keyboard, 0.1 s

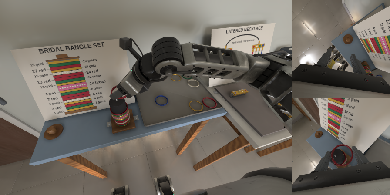R -91 267 280, -65 71 28, 39 0 92, 68. L -410 226 162, 0 100 0, 56 0 83, 60. Base. Head -11 48. Camera 453, 0 75 67, 100 0 0

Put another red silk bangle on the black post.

R> a4 f2 s6 x6
